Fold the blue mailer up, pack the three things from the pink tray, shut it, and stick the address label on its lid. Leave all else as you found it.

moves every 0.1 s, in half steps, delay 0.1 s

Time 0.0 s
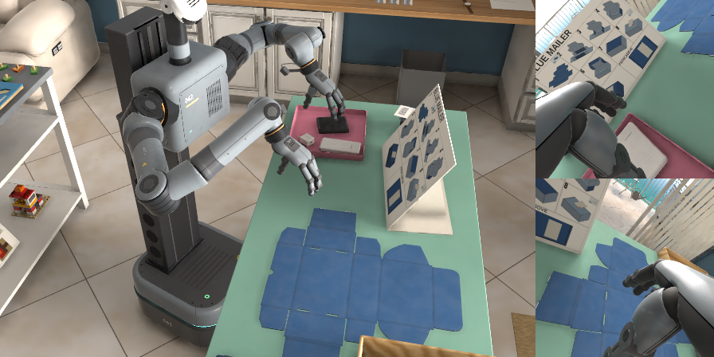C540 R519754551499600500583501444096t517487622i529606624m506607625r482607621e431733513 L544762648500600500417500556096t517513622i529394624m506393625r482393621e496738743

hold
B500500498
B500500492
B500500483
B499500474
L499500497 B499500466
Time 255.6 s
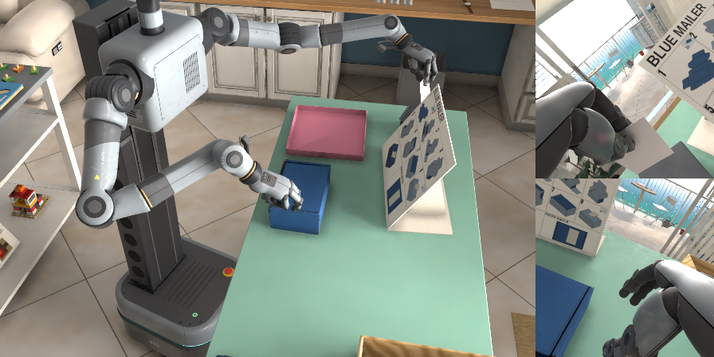C540 R507762535512596523595496468061t517508623i527586625m506585624r487540567e394737505 L633751674524595482423530556000t516459623i524449625m506448623r487458557e516715687

L503500499
L501500498
hold
hold
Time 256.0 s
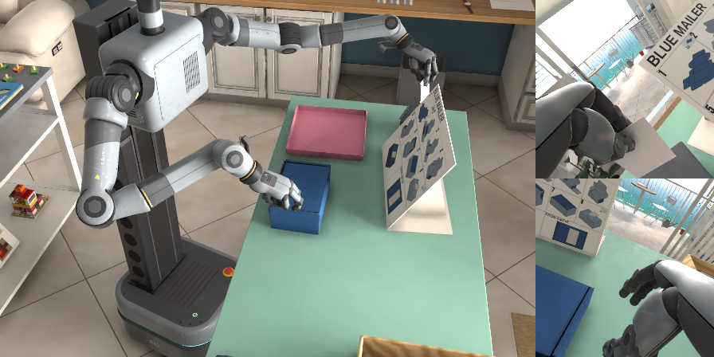C540 R507762536512596523595496468061t517508623i527586625m506585624r487540567e394737505 L633751674524595482423530556000t516459623i524449625m506448623r487458557e516715687

R517510522520484494500 L466492494502500504500
R533520546541468487500 L433488487505500508500
R538526556551460482500 L409486484505498508500
R544532562555458480500 L401482482505498508500
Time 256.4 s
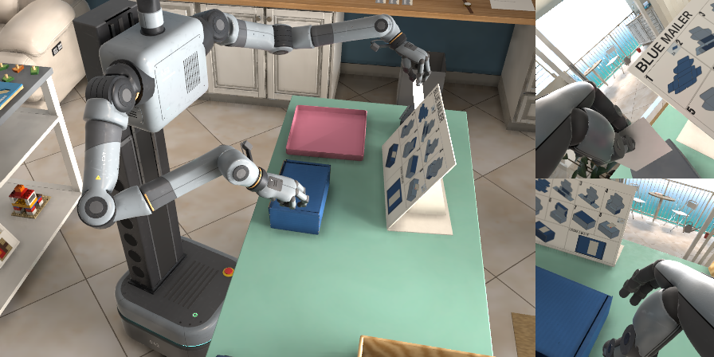C540 R511764543512590543598496482061t517508623i527586625m506585624r487540567e394738505 L624750672521597485422526556000t516459623i524449625m506448623r487458557e510719694

R539548555545468483500 L398482471506498509500
R527568540525484490500 L402486461505498510500
R512570526 L409488449504498509500
R503550514 L419488434502496508500
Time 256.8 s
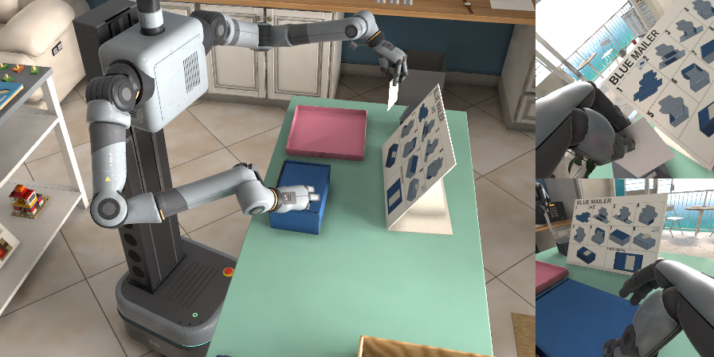C540 R518776554509574567599488499061t517508623i527586625m506585624r487540567e401741508 L603746665516598490419519555000t516459623i524449625m506448623r487458557e494723708

R500526504 L430490419501496506500
L440494410501496503500
L447496407501498503500
L450496406500498504500
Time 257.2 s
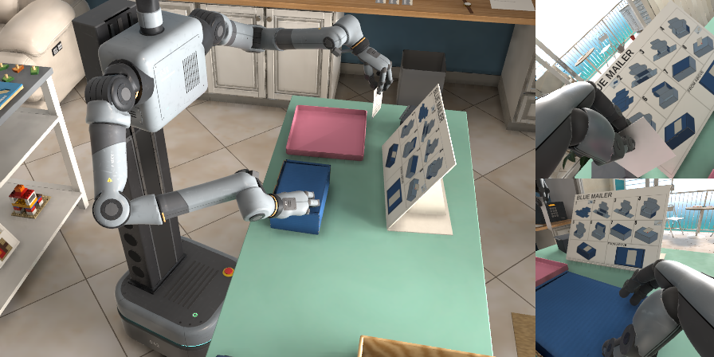C540 R518780555510574567599488499061t518508623i527586625m506585624r487540567e401743510 L588744648514599492417517553000t516459623i524449625m506448623r487458557e488726711

L450496406500496504500
Rt498501500 L448496409501496503500
L443496409500496500500
L441498412498494499500
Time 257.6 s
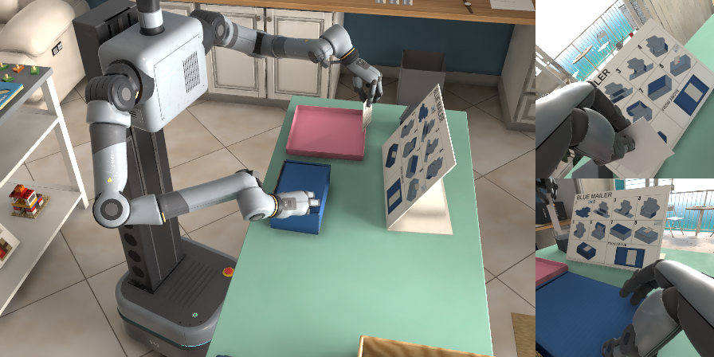C540 R519780555510574567599488499061t518508623i527586625m506585624r487540567e401743510 L576743628513599493415515550000t516459623i524449625m506448623r487458557e491729707

L437500415498494496500t506472487i498520491m500510495r500499499
L433502419496492495500
Rm500500501 L430502419497492493500
L427502420498490492500
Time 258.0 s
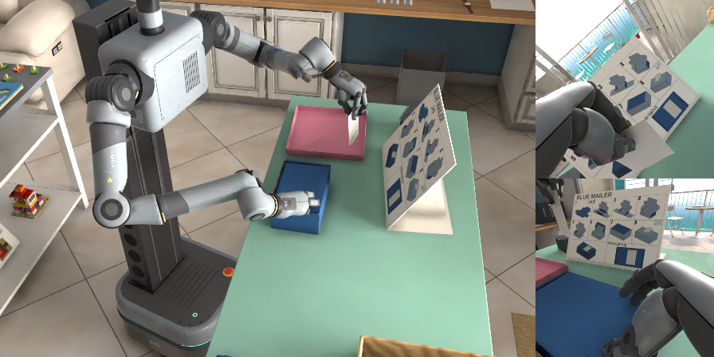C540 R519780555510574567599488499061t518508623i527586625m506585624r487540567e401743510 L562743610517598491413519545000t516460623i524450625m506448624r486457556e493734700

Rt497501501 L427502420498490492500
L426504422495492492500
Rt497501500 L428504423495492492500e516526439
Rt498500500i500501500 L428504423495490492500t507471485e520524430
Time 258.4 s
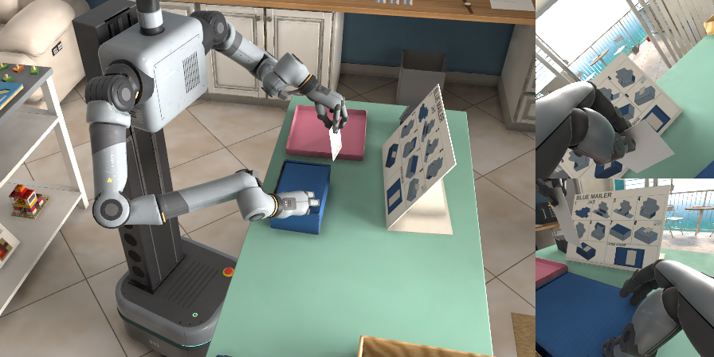C540 R519780555510574567599488499060t517509624i527586625m506585625r487540567e401743510 L546743594524596490411526538000t516460623i524450625m506448624r486457556e495741690

Rt499506499i500498500m500496499r500500498 L428504423497490493500
Rt500513499i500494500m500493499r500500497 L428506423497492493500
Rt500517498i499492499m500491498r500500497 L438528434496492488500
Rt500510499m500495499r500500497 L453562457494494482500
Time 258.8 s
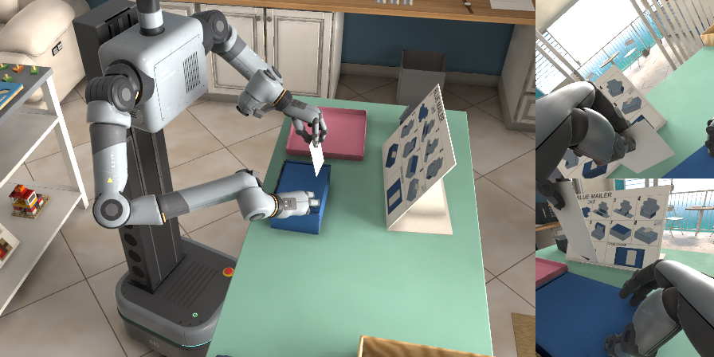C540 R519780555510574567599487499049t517517624i527582625m506582624r487540565e401743510 L531744577532594489411533530000t517460623i524450625m506448624r486457556e498746673

Rt500491501i500502500m500501501r500500502 L472566481493498484500e480510514
Rt499485501i501507500m500506501r500500503 L489536495
Rm500507501 L500510500
Rt499492500m500507501
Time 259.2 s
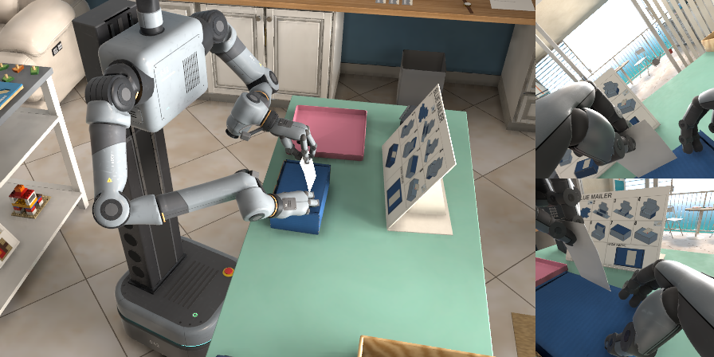C540 R519780555510574567599487499053t518513624i527583625m506583624r487540566e401743510 L525754573541590487414543527000t517460623i524450625m506448624r486457556e495749671

Rt499494499
Rt498494499 L500500500
R499506502t498495499
R500512500t498496500m500502500
